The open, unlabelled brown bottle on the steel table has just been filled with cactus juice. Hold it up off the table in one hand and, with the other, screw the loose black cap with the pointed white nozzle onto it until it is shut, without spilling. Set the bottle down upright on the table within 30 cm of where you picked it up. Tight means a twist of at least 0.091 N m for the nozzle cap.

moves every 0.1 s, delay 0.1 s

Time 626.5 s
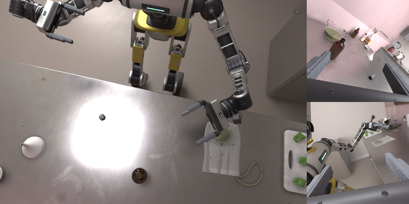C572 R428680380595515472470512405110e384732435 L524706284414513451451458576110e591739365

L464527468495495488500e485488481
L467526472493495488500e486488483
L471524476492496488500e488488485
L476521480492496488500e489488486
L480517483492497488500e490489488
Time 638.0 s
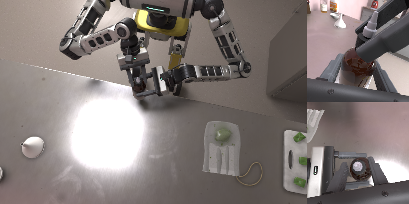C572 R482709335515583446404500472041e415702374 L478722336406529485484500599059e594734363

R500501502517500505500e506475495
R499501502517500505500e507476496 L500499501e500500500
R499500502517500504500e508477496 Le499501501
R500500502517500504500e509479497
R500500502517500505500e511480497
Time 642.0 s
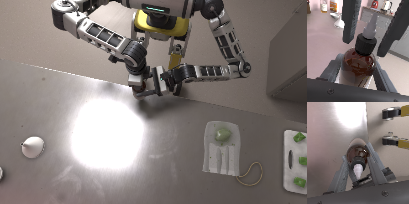C572 R482710337500600500512500599040e423662378 L478722336406529485484500599059e594734364

R500500500500468500500
R500500500500452500500
R500500500500447500500
R500500500500447501500
R500500500500447501500
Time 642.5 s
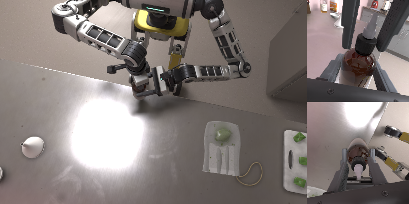C572 R482710337500600500445500583040e423666376 L478722336406529485484500599059e594734364

R500500500500446500500
R500500500500446500500
R500500500500446500500
R500500500500447500500
R500500500500447500500
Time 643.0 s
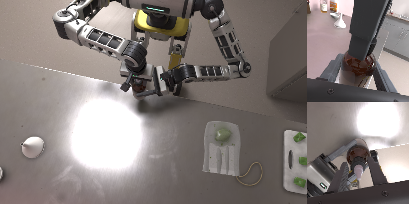C572 R482710337500600500400500500040e423671374 L478722336406529485484500599059e594734364

R500500500499446500500
R500500501500446500500e499496502
R500500500500447500500
R500499500500447500500
R500500500500446500500e500501500
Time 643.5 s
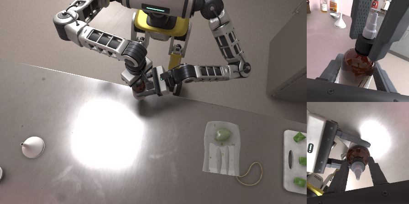C572 R482710337500600500445500417040e422672374 L478722336406529485484500599059e594734364

R500500500500446500500e500495502
R500500500500447500500
R500500500500447500500
R500500500500446500500e500498501
R500500500500446500500
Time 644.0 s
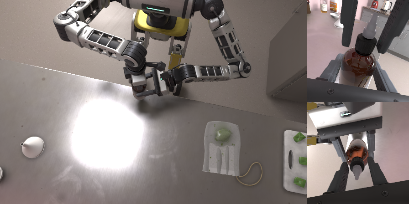C572 R482710337500600500539500408040e423671374 L478722336406529485484500599059e594734363

R500499500500447500500e500500500
R500501500500447500500
R500500500500446500500e500496501
R500500501500446500500
R500499500499447500500
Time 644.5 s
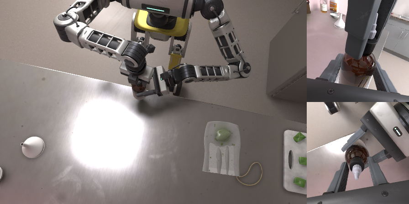C572 R482710337500600500598500482040e422671374 L478722336406529485484500599059e594734364

R500501500500447500500
R500500500500446501500e501504499
R500500500500458501500
R500500500500479500500
hold
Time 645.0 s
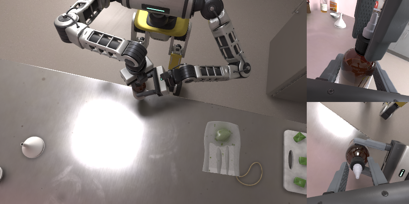C572 R482710337500600500578500563040e423673374 L478723336406529485484500599059e594735363

hold
R500500500500501500475
hold
hold
hold
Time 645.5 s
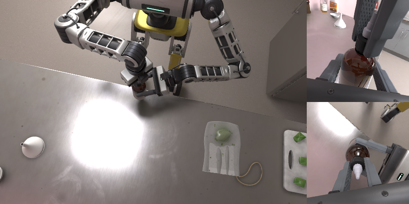C572 R482710337500600500577500564027e423673374 L478722336406530485484500599059e594734363

R500500500500512500500
R500500500500533500500
R500500500500549500500
R500500501500555500500
R500500501500555500500
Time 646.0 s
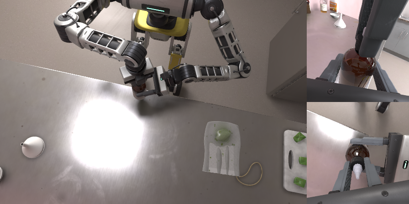C572 R482710337500600500596500527026e423672374 L478722336406529485484500599059e594735363

R501500501500555500500e500490504
R501500500500555500500
R501500500500555499500
R501500500500555499500
R501500500500555500500
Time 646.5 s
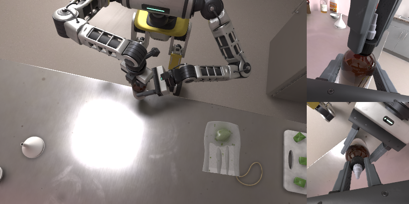C572 R482711337500600500566500425026e422667376 L478722336406529485484500599059e594735364

R501500500500555500500e501489504
R501500500500555499500
R501500500500555499500
R501500500500555499500
R501500500500555500500
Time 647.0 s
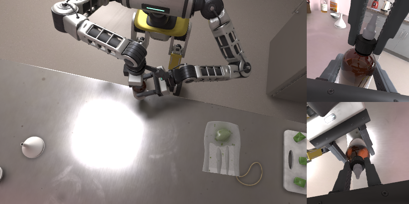C572 R482711337500600500472500404026e423662378 L478722336406529485484500599059e594734364

R501500500500556500500e504487506
R501500500500556499500
R501500500500555499500
R501500499500555499500
R501500499500555500500
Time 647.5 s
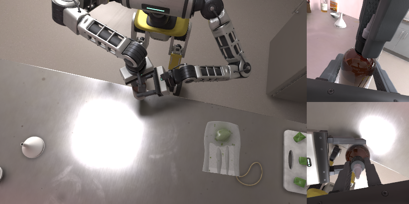C572 R482711337500600500404500474026e425656381 L478723336406530485484500599059e594734363

R501499499500555500500e506486507
R500500500499555500500
R500500500499555500500
R500500499500555499500
R500500499500556499500
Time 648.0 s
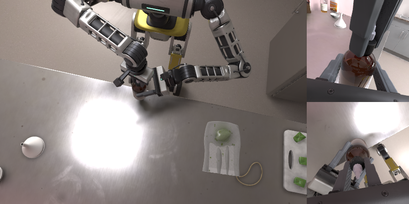C572 R482711337500600500427500568026e428650384 L478723336406529485484500599059e594734363

R500499499500556500500
R500499500500555500500e512485510
R500500499499555500500
R500500499499544500500
R500500499500524500500
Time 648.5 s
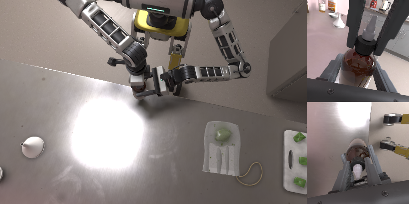C572 R482711337500600500515500599027e433643389 L478722336405529487486500599059e594734363

hold
hold
R500500499500503500528
hold
hold
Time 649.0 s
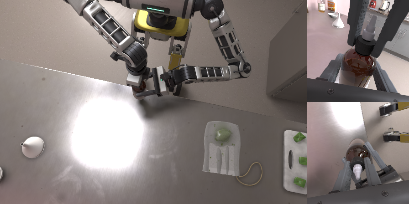C572 R482711337500600500526500596044e434643389 L478722336405529486486500599059e594734363

hold
R501498500 L500500500
R501489500 L500505500
R500480502499500500504 L500510498
R498480506496497499500 L500514491
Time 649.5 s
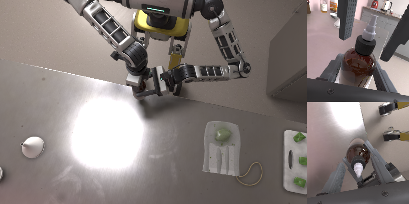C572 R482708337500600500528500596054e434642390 L478724336406529485484500599059e594735364

R496485509492493499507 L499515482
R495490512489491499500 L498512470
R495493515487490499504 L498508461
R494495516486489499500 L498506457
R494495516486489499505 L499506456
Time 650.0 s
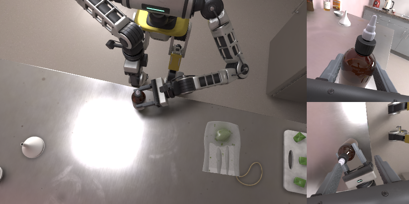C572 R480702343503598482514517597067e424635402 L477730322406529485485500599059e589735361

R495494517487489499500 L499506458
R495494517487489498505 L499506462
R495494516487489498500 L499507474
R495494515488489499500 L499508487
R497495513490491499500 L500508496
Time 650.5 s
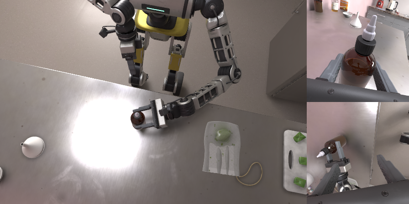C572 R477699351511591460496541591077e412634416 L476734304406529485485500599059e581736357

R498497510492494499500 L500506500
R499498505496497500500 L500503501
R499499501499499500503
R500500500 L501501500
R500501500
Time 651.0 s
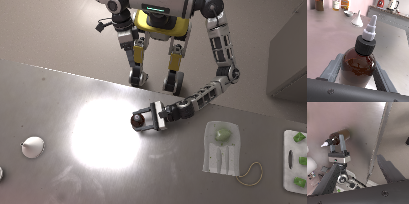C572 R476697355516586452489550586077e409635420 L476736303406529485484500599059e581736358

hold
hold
L500501500
hold
hold
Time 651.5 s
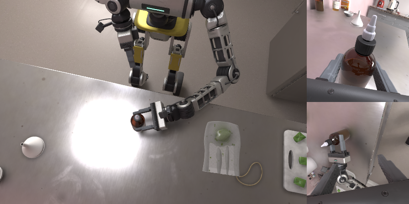C572 R476697355516586452489550586080e409635420 L476736303406529485484500599059e581736358

L500501500500500500530
hold
hold
hold
L504498501
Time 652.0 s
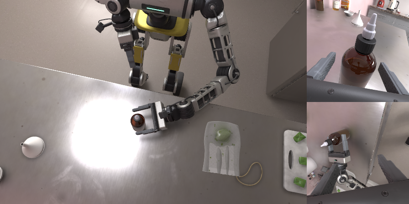C572 R476697355516586452489550586080e409635420 L477736303406529485484500599089e581736358

L511494502
L521490503500500500505
L530486504
L535483506500500500504
L537483506
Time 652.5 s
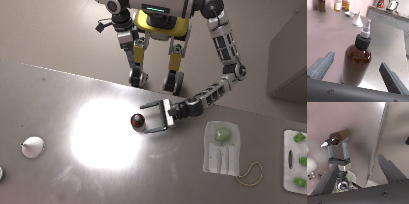C572 R476697355516586452489550586080e409635420 L487732305406529485484500599098e588735360

L533485505
L525488504
L515493503
L506497501
L501499500
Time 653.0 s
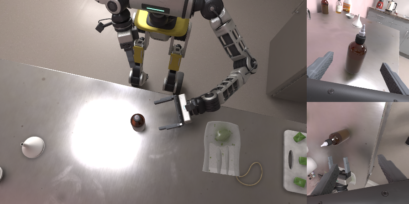C572 R476697355516586452489550586080e409635420 L500725307406529485484500599098e600731365

hold
hold
hold
hold
hold
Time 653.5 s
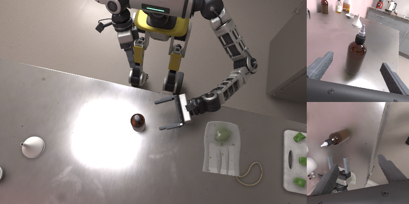C572 R476697355516586452489550586080e409635420 L500725307406529485484500599098e600730365

hold
hold
hold
hold
hold
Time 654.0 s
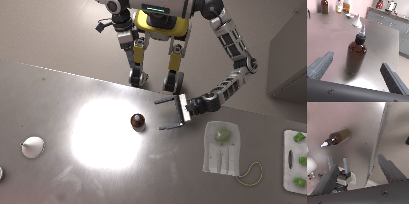C572 R476697355516586452489550586080e409635420 L500725307406529485484500599098e600730365

done
